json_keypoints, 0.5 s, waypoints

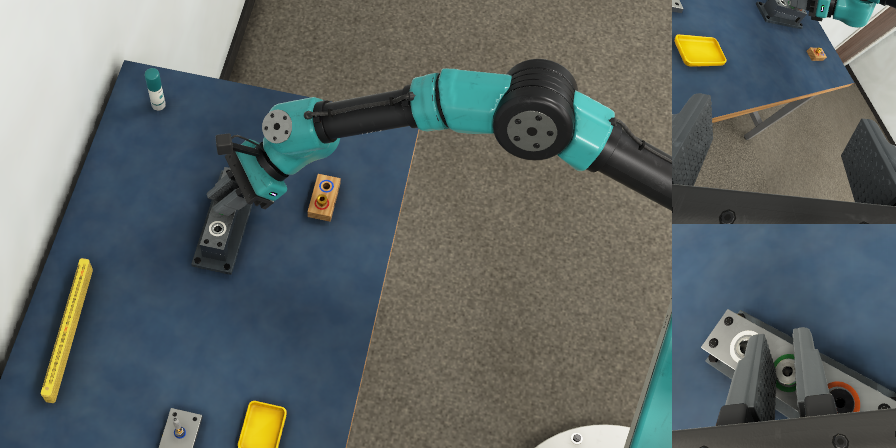R 886 -29 77, 55 61 -57, 74 -67 0, 17. L 441 335 204, 77 -58 -27, -42 -77 48, 94. Camera 397 712 1672, 17 -43 -89, -92 -40 2
{"right": {"points": [820.5, -102.5, 145.8, 872.6, -16.9, 77.4, 899.8, -41.4, 77.2]}, "left": {"points": [348.6, 405.3, 236.2, 416.5, 291.3, 231.1, 464.6, 379.3, 176.9]}}

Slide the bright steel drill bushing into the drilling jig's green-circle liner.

{"right": {"points": [820.5, -102.5, 143.9, 867.0, -11.9, 75.4, 905.4, -46.5, 75.2]}}
